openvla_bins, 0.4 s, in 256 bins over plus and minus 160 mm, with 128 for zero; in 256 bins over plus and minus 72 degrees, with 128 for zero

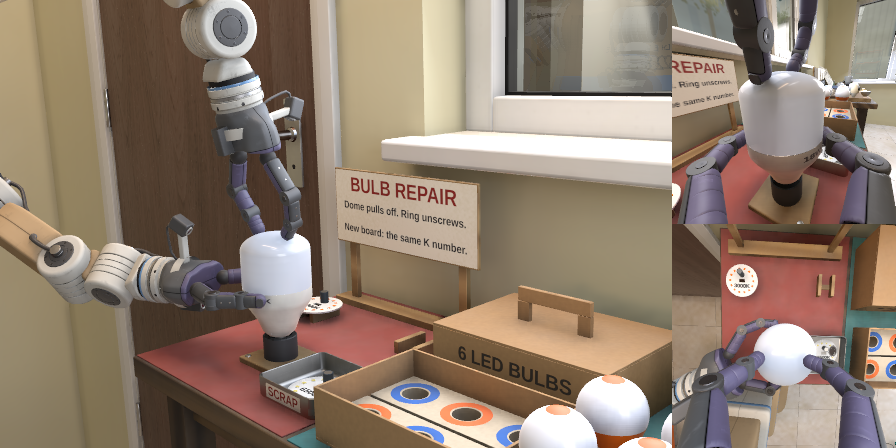R -76 4 917, 22 92 32, 65 11 -75, 44, tips 0 -31 146, 0 30 143. L -76 79 935, 92 4 -39, -39 21 -90, 75, tips 0 47 146, 0 -45 147. Base. Camera 361, -4 -98 -21

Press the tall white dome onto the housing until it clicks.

128 116 126 128 128 128 128 128 111 129 128 145 129 127 128 129 128 128 128 154 128 170 142 128 71 160 128 128 128
